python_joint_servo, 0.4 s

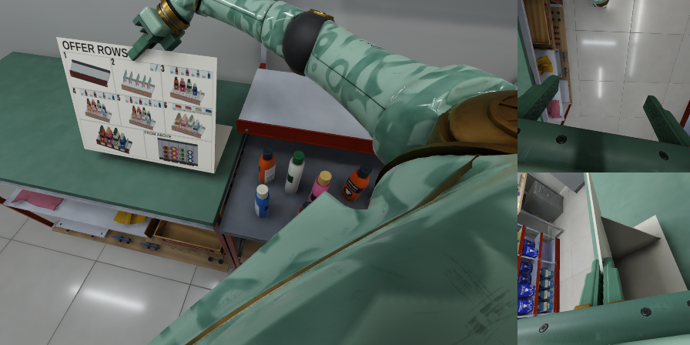R joints 80 28 -64 43 -85 69 -42, 701 -181 1145, 42 71 -56, 52 -70 -50, 3. L joints 168 67 -131 108 -113 142 -173, 325 379 1350, 1 1 -100, -43 90 0, 110. Torso joints 430. Base. Head -41 56. Camera 91 -46 1454, 42 -36 -83, -66 -75 0
right.servo_j([1.391, 0.481, -1.124, 0.748, -1.485, 1.196, -0.727])
right.gripper.move(0.003)
left.servo_j([2.933, 1.164, -2.292, 1.891, -1.969, 2.485, -3.018])
left.gripper.move(0.110)
torso.move(0.430)
base.move(0.000, 0.000, 0.000)
head.move(-0.717, 0.986)

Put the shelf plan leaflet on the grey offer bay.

right.servo_j([1.535, 0.502, -1.146, 0.715, -1.498, 1.330, -0.698])
right.gripper.move(0.000)
left.servo_j([2.933, 1.165, -2.292, 1.892, -1.970, 2.485, -3.017])
